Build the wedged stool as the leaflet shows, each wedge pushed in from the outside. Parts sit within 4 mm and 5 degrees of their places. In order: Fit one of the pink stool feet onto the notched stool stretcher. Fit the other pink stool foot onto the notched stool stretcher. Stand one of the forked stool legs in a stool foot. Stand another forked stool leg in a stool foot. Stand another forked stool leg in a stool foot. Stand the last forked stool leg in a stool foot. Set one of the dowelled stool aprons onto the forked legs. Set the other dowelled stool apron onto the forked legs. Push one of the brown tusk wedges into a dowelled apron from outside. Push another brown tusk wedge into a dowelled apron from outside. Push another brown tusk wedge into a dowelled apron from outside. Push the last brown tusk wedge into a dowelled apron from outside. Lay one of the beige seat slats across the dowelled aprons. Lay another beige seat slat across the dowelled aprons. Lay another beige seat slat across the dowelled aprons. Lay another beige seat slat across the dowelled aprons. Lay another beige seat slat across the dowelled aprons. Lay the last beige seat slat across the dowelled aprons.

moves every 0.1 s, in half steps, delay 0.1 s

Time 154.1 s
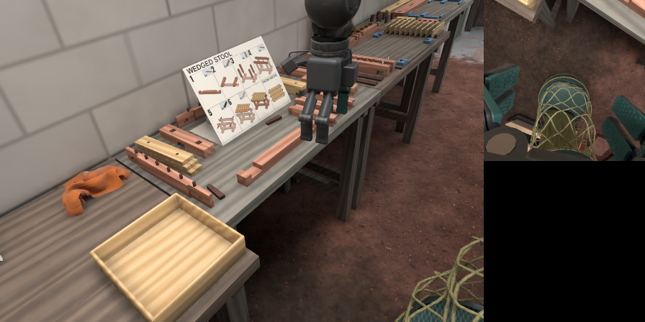C536 R536584392500600500550500586112e618457446

hold
B504500498
B513500492
B526500484
B539499477
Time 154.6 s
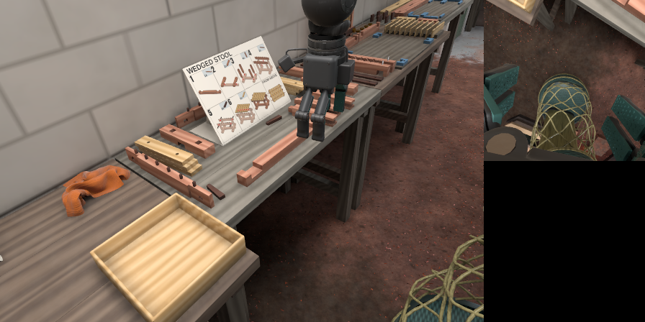C536 R532583398500600501552500585112e615457450

B548499470
B555498467
B560498464
B562498464
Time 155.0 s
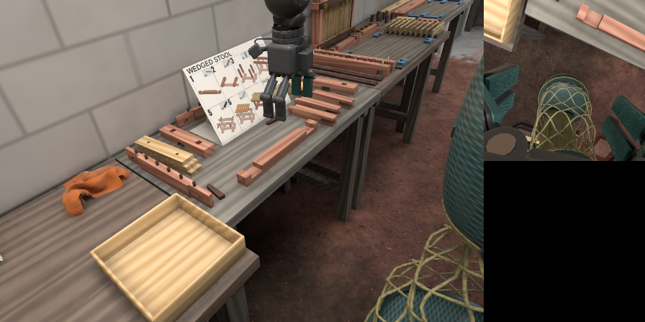C536 R515583428500600500562500579112e604457468

R499502504 B559498466
B555498468
B546499473
B536499480
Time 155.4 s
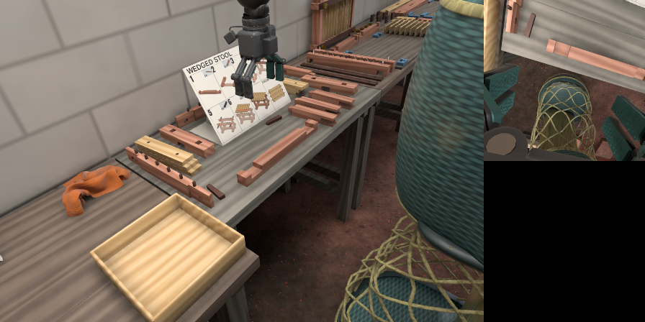C536 R504584452500600500568500573112e596457487

R502498494 B524500486
B511500494
hold
hold
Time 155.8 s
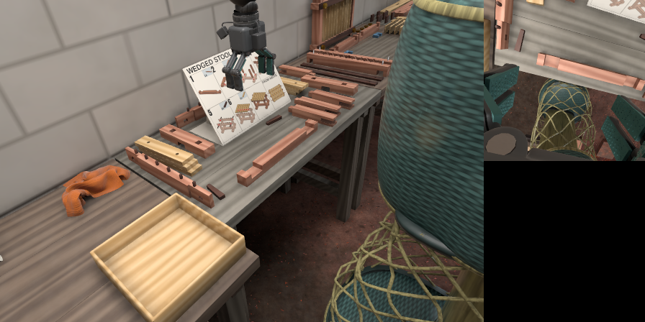C536 R501584459500600500570500571112e593457492

hold
hold
hold
R501498498
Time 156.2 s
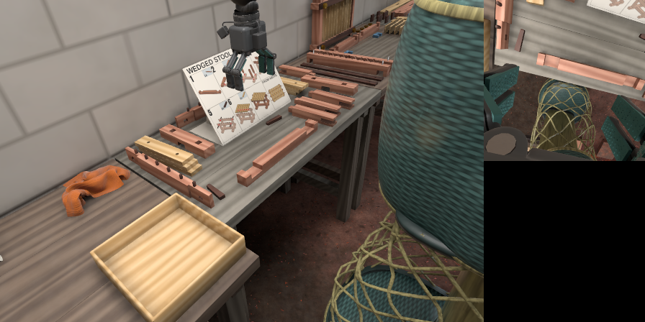C536 R501584459500600500570500571112e593457492

hold
hold
R505502512
R515504529
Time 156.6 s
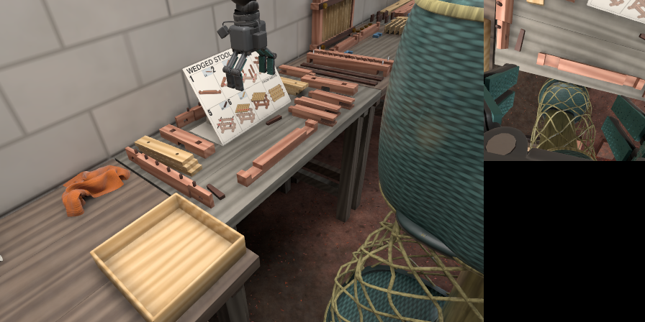C536 R501584460500600500570500571112e594457492

R529510555
R540516578500498500500e539506549
R548520593e548510562
R552522600500498500500e552510561
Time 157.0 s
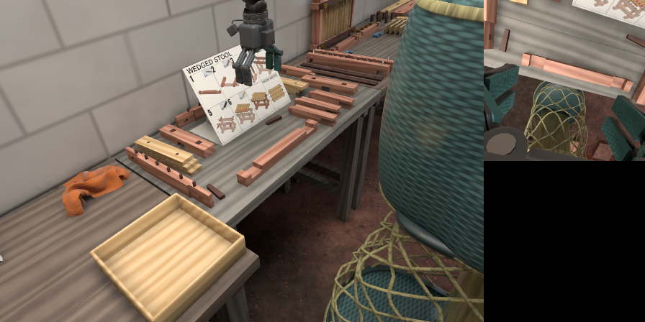C536 R511588479500600500569500572112e602458502

R553524605e555512560
R555524605501498498462e555516558
R555526607e555518558
R554528609502498501500e556520556
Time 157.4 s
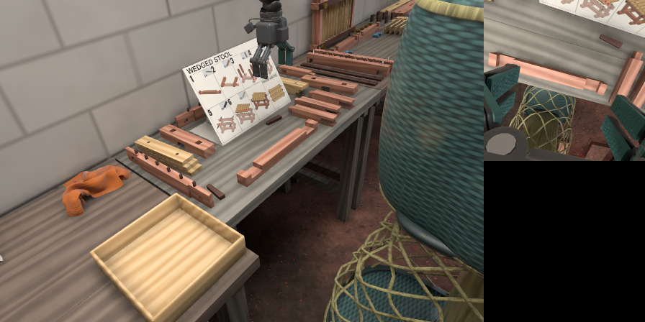C536 R522593502500600499568501573081e614462516

R554530609e554522553
R556530610502498499500e555526551
R555532607502498499500e553530549
R553534607502498499500e552532547
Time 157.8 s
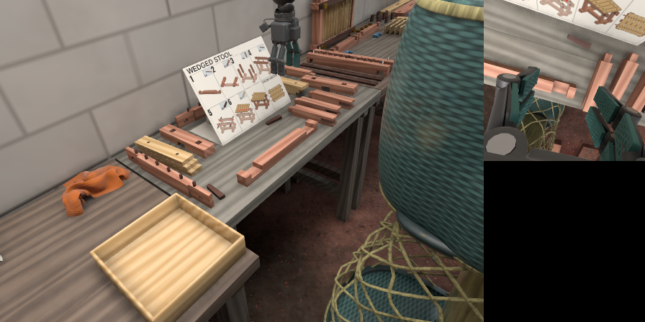C536 R533599523500600499567501574074e627468529

R553534607e550532546
R553534605502498499500e549534544
R553538607
R552540609502498501500
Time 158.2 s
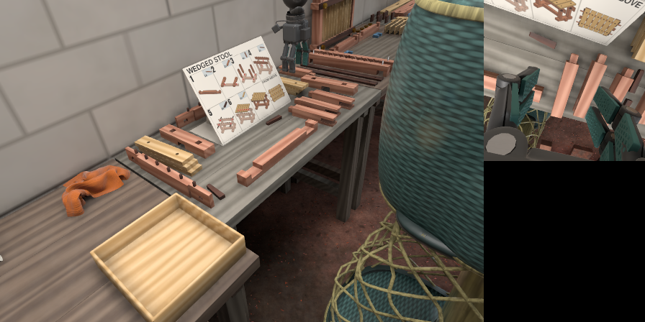C536 R544607546500600499566500575074e638476539

R552540609e547544543
R554542609502498499500e546548545
R554546609
R554546609502498501500
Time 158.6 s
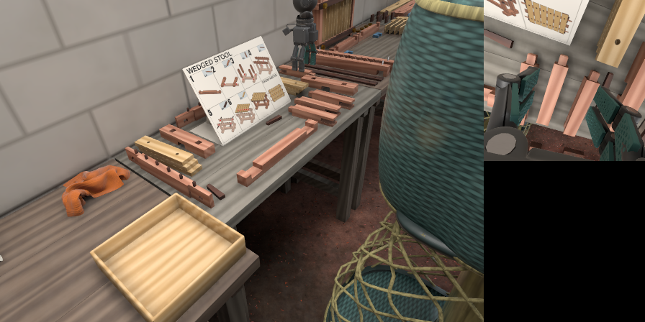C536 R557618573500600499565501576074e648487549

R554546609502498501500e538554537
R554546609502498499500e534556536
R551548604e526554534
R547546599502498499500
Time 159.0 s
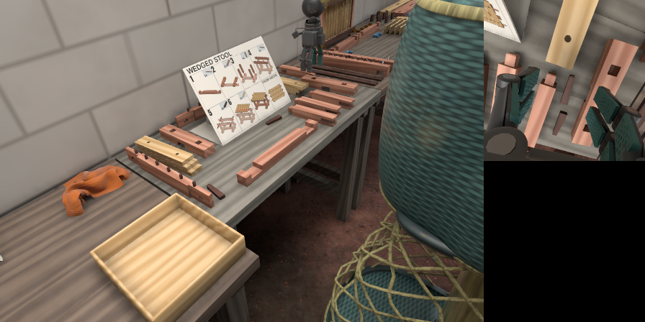C536 R567628594500600499564501577074e656499557

R540544583
R531540564
R517530539502500501500
R506518516
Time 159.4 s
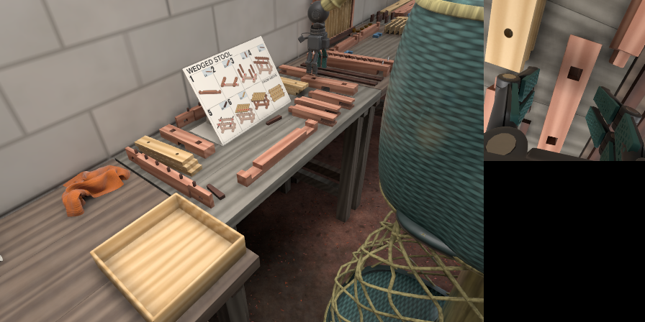C536 R574637608500600499563500578074e658507562

R499506504
hold
hold
hold
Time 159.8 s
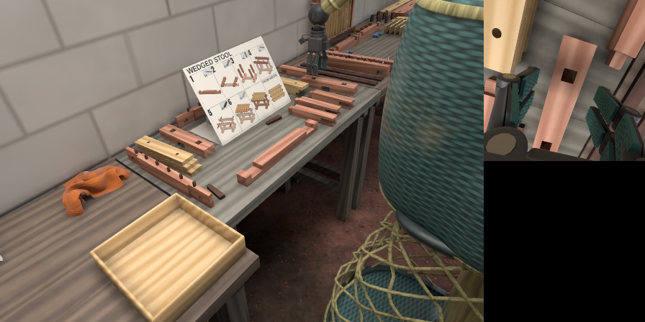C536 R574638609500600500563500578074e657507562

hold
R501498498
hold
R499498498
R499498498
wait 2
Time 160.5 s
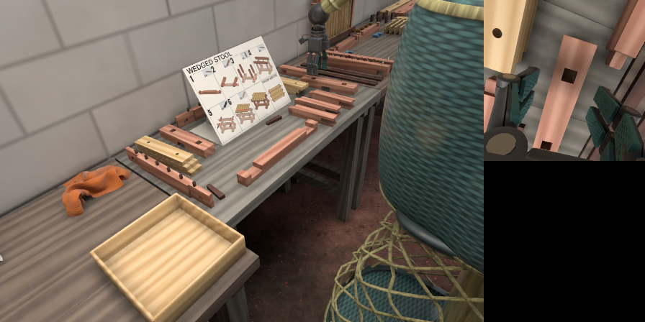C536 R574637609500600500563500578074e657507562

R501506498e505510503
R502516499
R504534501
R504548501
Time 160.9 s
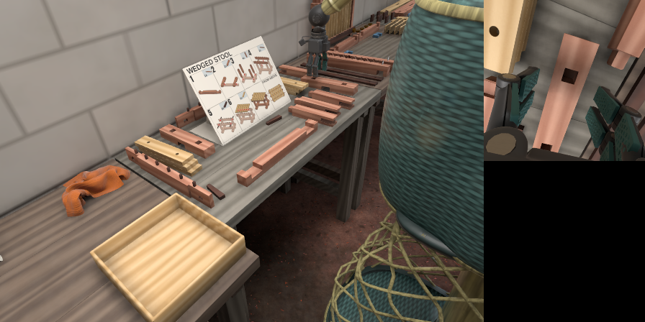C536 R575641609500600500563500578074e657510563

R502552499
R501546498
R501532498
R501518498
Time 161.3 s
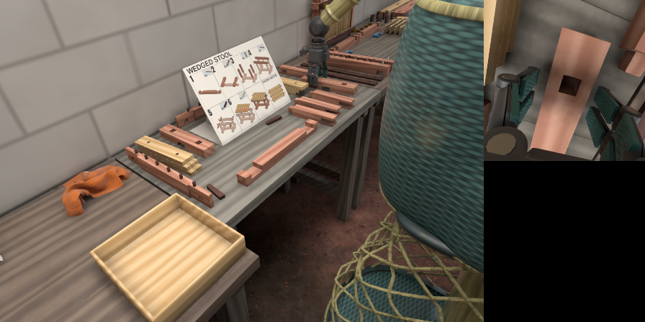C536 R575652609501600500563500578074e653514566

hold
hold
R500498500500500500460
R500500500500500500460e505508503
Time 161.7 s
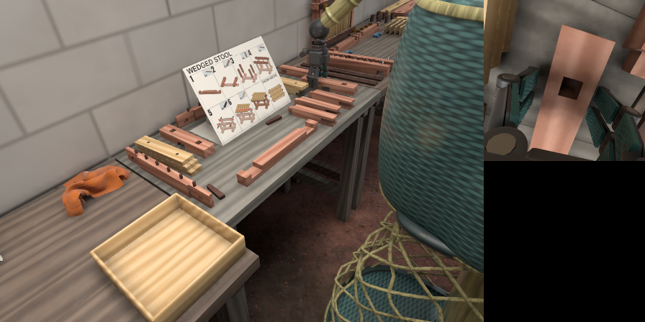C536 R575652609500600500563500578070e653514566

R499500498500500500460
R499500498500500500460
R499500498500500500490
R500500500500500500490
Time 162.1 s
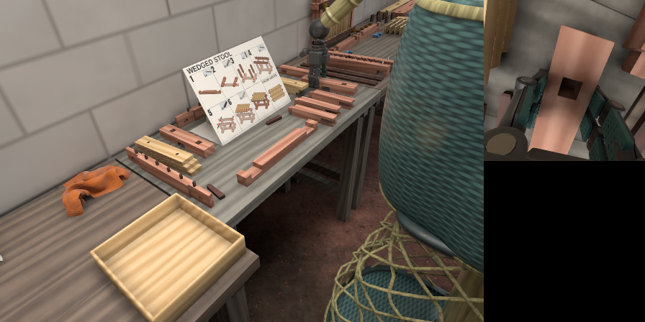C536 R575652609500600500563500578050e653515566

R500500500500500500490
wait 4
R499492498
R499482498
R496460493500496500500
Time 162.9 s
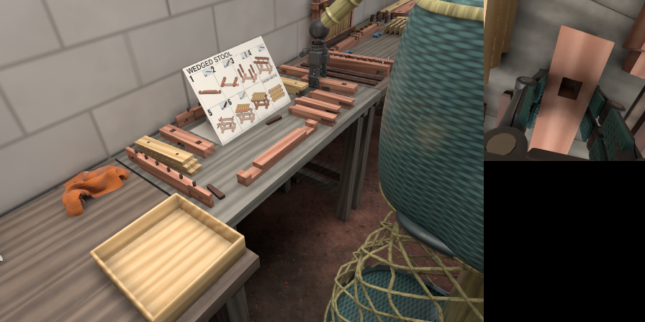C536 R575651609500600500563500578050e654514566

R492438483500492500500
R484420465501482498500e522462479
R477418444499472498500
R467432427498462499500
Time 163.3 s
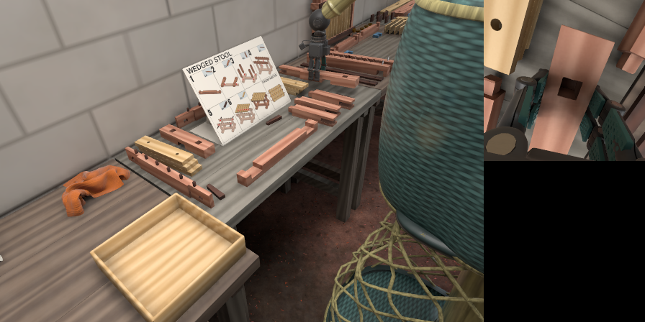C536 R572636602500600500552500585050e659506561

R461450411498454499500
R456462400501448498500e493474486
R454468391500444500500
R454476389498444499500
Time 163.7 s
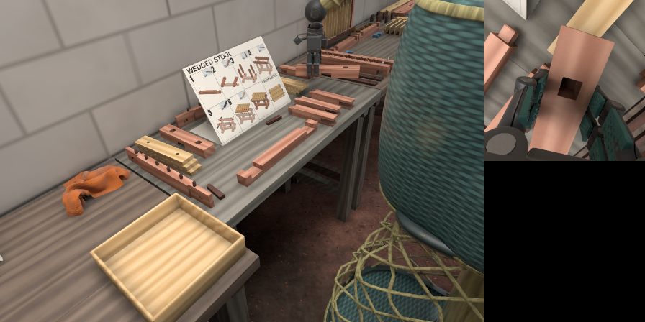C536 R563627581500600501516499599050e658499557

R454482391498444499500e472486495
R452488390498442499500e466492497
R451492386498440499500e457492497
R450496382498438499500e445492496
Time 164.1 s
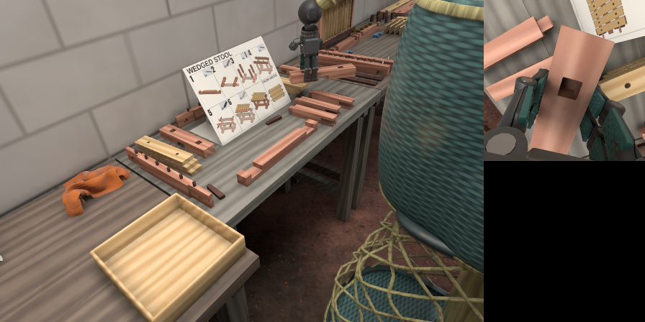C536 R555625560500600501478499597050e650496556

R449498379498438499500e437492496
R449502379498438499500e429494496
R450502382498438499500e425498495
R450504384498440499500e418500491
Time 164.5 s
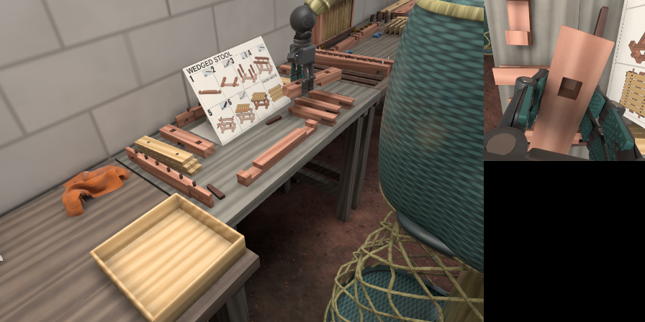C536 R544625534500600501436500576050e635494554

R450506384498440501500e412500488
R450508382499440502500e407502484
R450510382500440500500e402506481
R451510388500442500500e401510476
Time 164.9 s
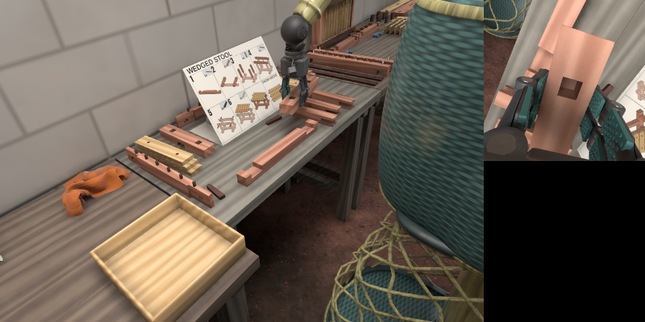C536 R534627508500600501408500540050e614494550

R453510393498444499500e405512475
R455512393498444501500e406514471
R455514393498444501500e403518467
R454514391500444500500e400522462
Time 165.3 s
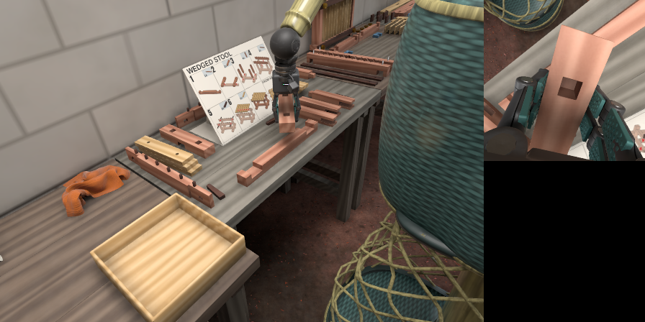C536 R525629485500600500400500497050e593497543

R452514392500444500500e401524458
R452516392499444502500e402528454
R453516395499446502500e407530451
R454518397499448502500e412532450
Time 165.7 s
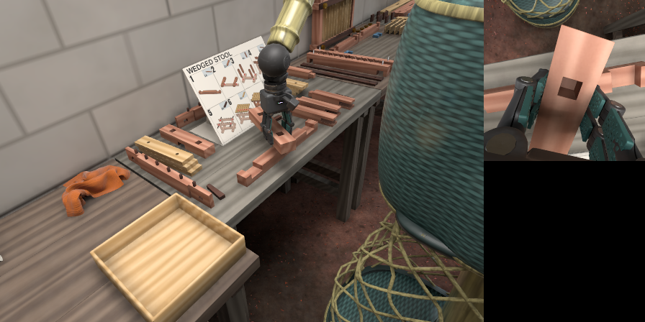C536 R515633461501600500411501455050e572503533

R459520405498452501500
R466524423499462502500
R477528446499474502500
R487522472499486502500
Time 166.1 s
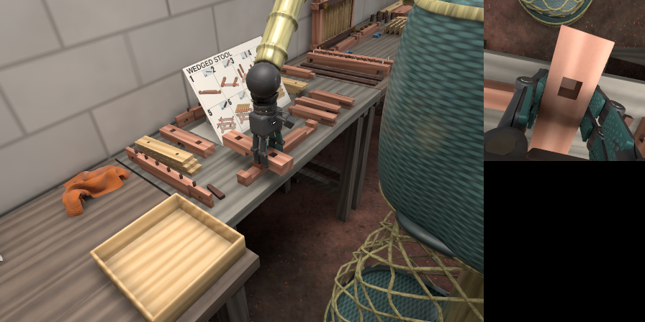C536 R507638443501600500430501429050e557509523

R494516490499494502500
R498508499
Re501504504
hold
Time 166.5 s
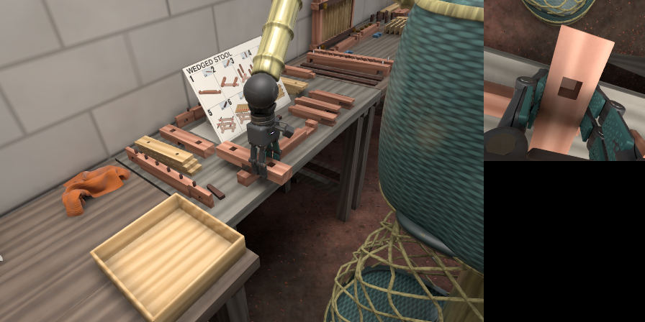C536 R506641440500600500433500426050e555511522

hold
hold
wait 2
R499500502
hold
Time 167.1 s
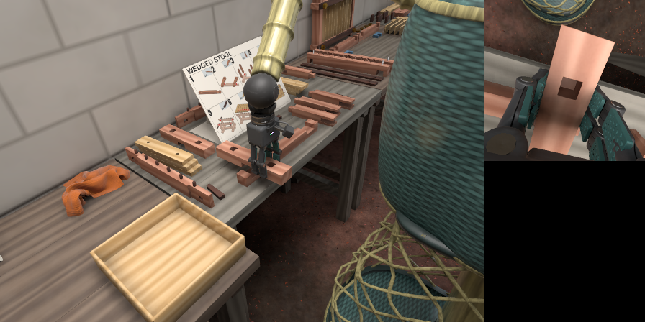C536 R506641440500600500433500426050e555512523

hold
hold
R500500500502500501500
R500502500
R498504501504500501500
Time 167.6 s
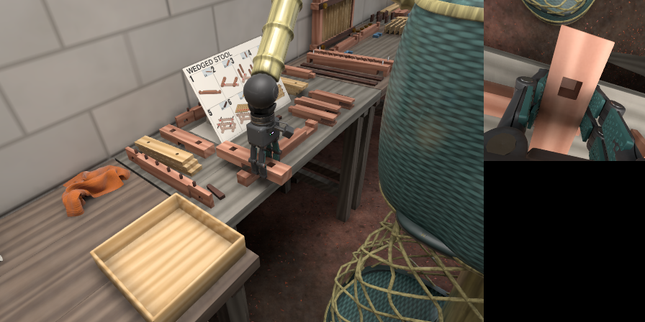C536 R506642441500600500433500426050e555512522

R498504501
R500510500
R500516500
R500520500
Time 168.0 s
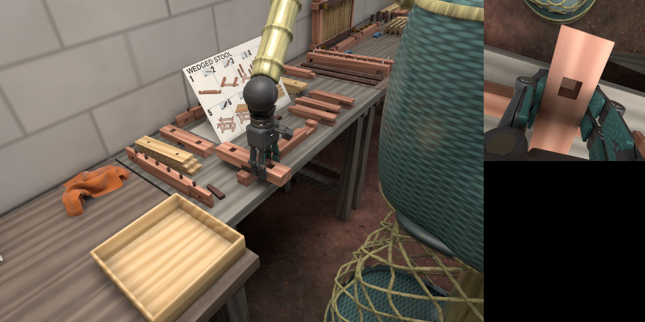C536 R506644441500600501433501426050e553513521

R500520500
R501518498
R500512500e494512500
R502506501e497510503
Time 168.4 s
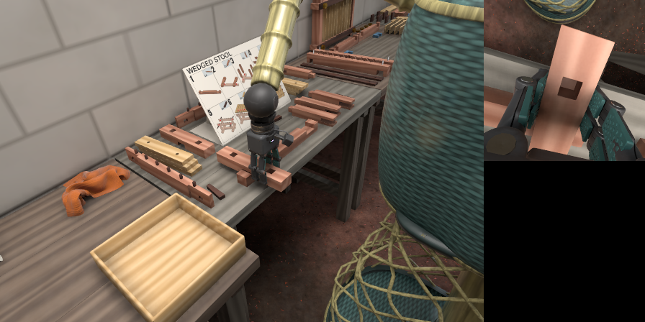C536 R505648441500600501433501426050e552515520

Re498506499
hold
hold
R502498501501502496500
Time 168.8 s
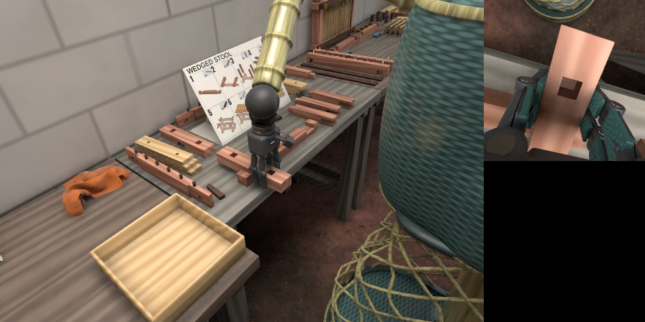C536 R505648441499600502433500426050e552515520

R502494501
R500498500
R500504500
R500504500
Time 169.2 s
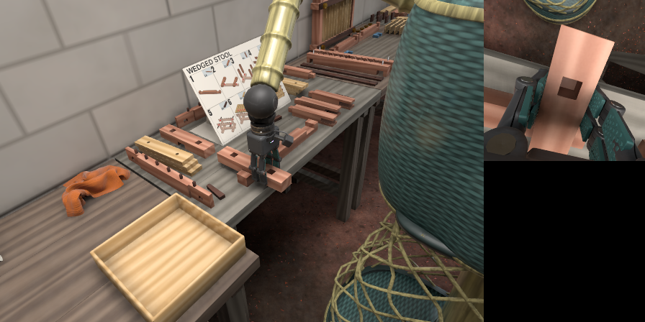C536 R506648441501600502433502426050e551515520

hold
hold
hold
R500508500
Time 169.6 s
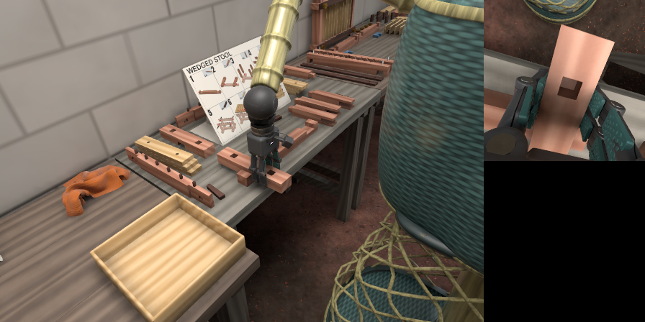C536 R506649441501600502433502426050e551516520

R500518500
R500518500500498500500
R500510500
R501504498
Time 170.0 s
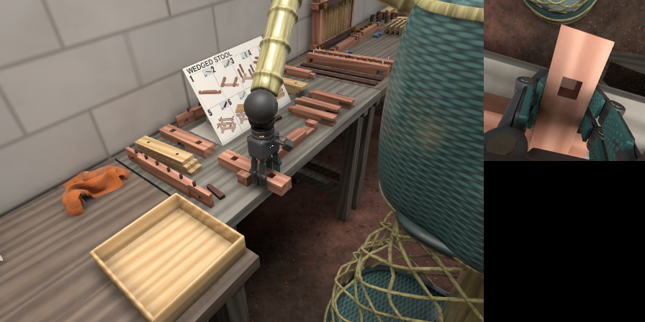C536 R506652441501600501433502426050e550518520

hold
R500500500
hold
R500502500500500500520
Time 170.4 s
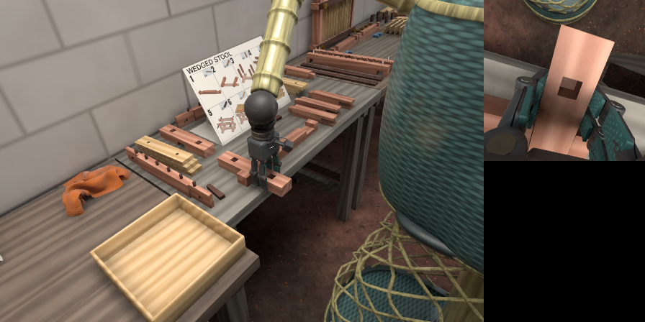C536 R506653441501600501433502426050e550518520

hold
hold
hold
hold
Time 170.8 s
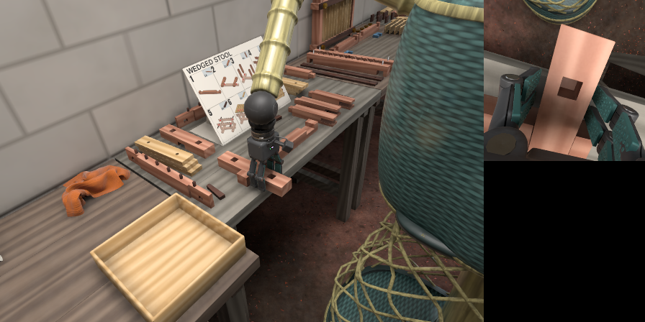C536 R506653441501600501433502426070e550518520

hold
R500492500
R500480500
R499462502e516480508
R497448505e525476515
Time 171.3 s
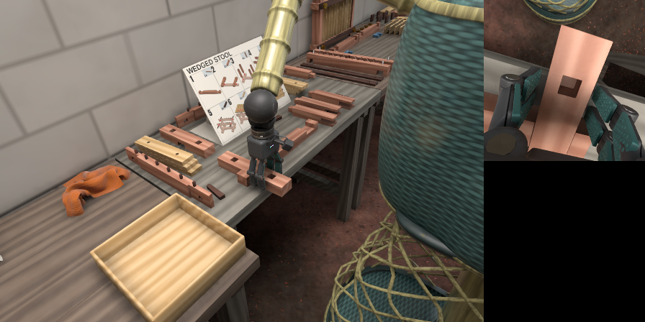C536 R506650441501600501433502425070e552515521

R483436516e532472519
R467432531e536476522
R448430549e536484528
R432430563500500500504e536490530
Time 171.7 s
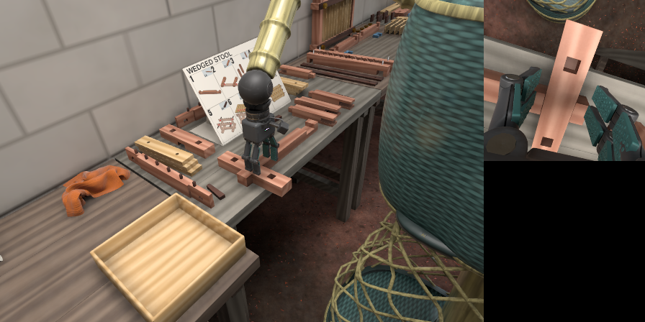C536 R501636446501600501433502425070e559510526

R423430573e532496529
R418432576e525500525
R418434576e516502519
R418438576e509504513
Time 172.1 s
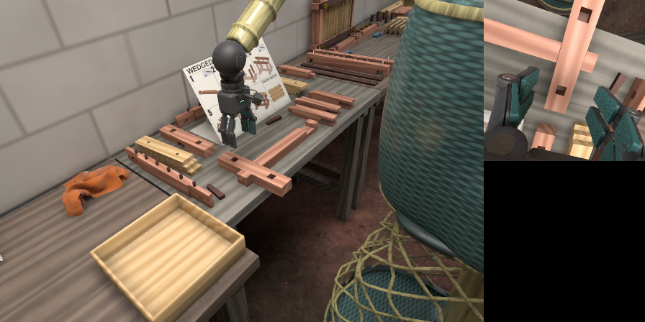C536 R481618463501600500433501425074e565510532

R418442576e502508507
R418448576501502502500e497510503
R416452577e490514499
R416456577e483516494
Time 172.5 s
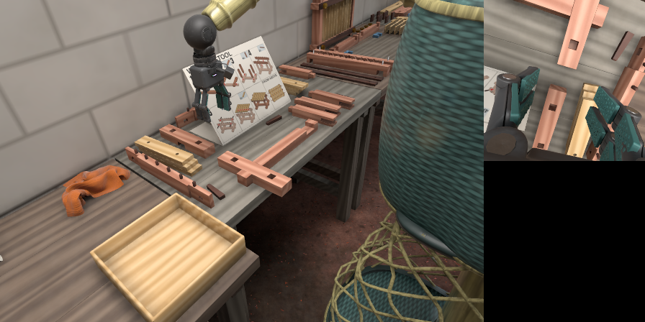C536 R463606480501600500433501426074e564513533

R418466576e476522490
R424482569e472526489
R445516552e470532490
R465548532e476538496
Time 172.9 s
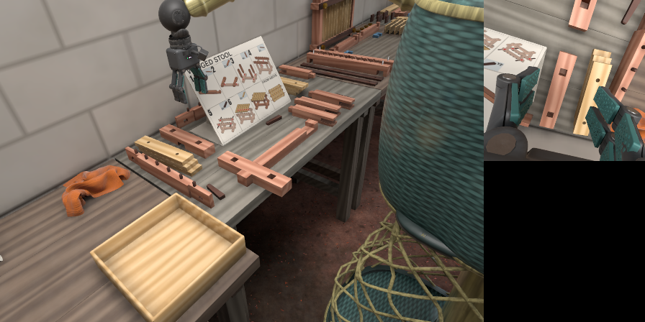C536 R448601493501600500433500426074e558519530

R484578512e481544503
R496594501e484544506
R501598498e484542504
R501588498e486544505
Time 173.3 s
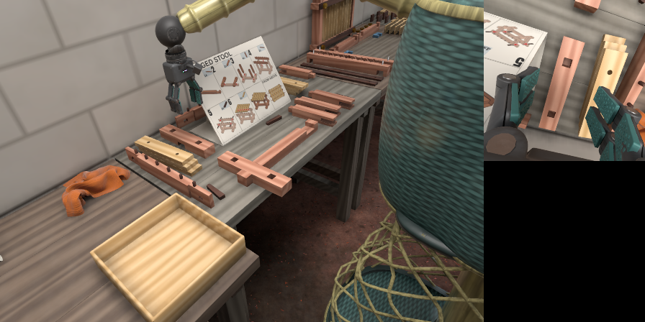C536 R445619496501600500433501426074e554528531

R501564498e491532504
R502538499
R502516499
hold
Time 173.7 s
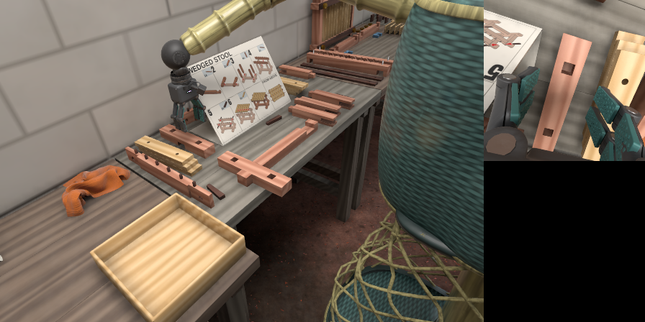C536 R445631496501600501433501426074e552533531

hold
R500506500
R501516498
R501532498
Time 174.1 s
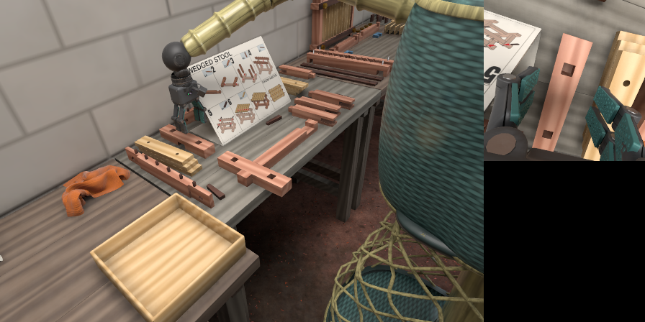C536 R445632496500600501433501426074e552534531

R501548498498500499500
R500560500e491536502
R500564500e491540502
R500556500e490534499
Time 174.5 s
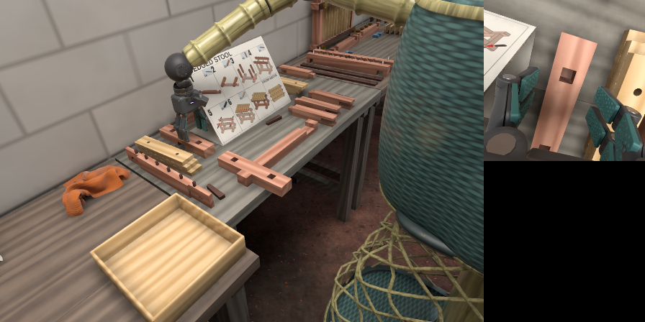C536 R445645496501600500433500426074e550541531

R501544498e494526500
R501528498
R502516499
R500504500
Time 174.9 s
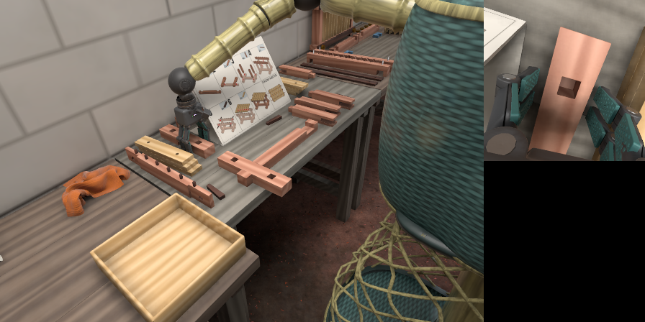C536 R445652496501600500433500426074e549545531

R500500500
R500500500500500500460
R500500500500500500460
R500500500500500500460
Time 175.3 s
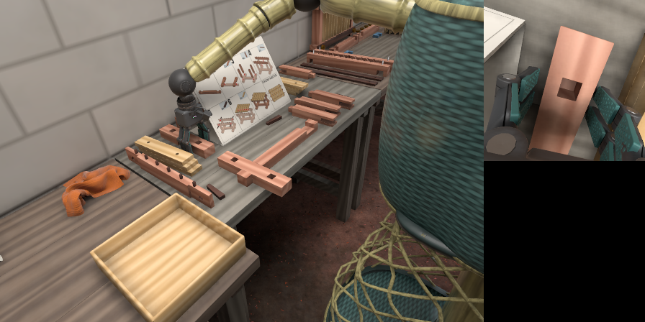C536 R445652496501600500433500426062e549546531

R500498500500500500460
R500500500500500500490
R500498500500500500490
R500498500500500500490
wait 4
R501486498
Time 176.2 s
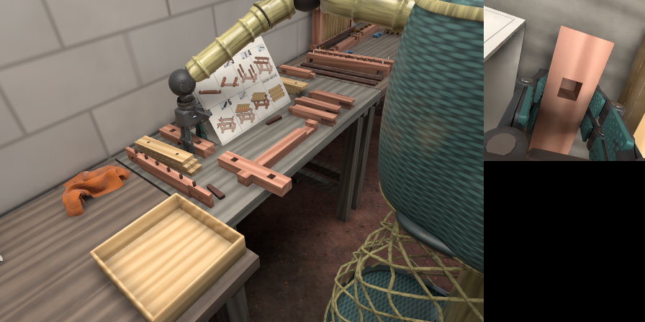C536 R445652496501600500433500426050e549546531

R501466498
R500434500
R499406502e518448503
R499386502e522444504
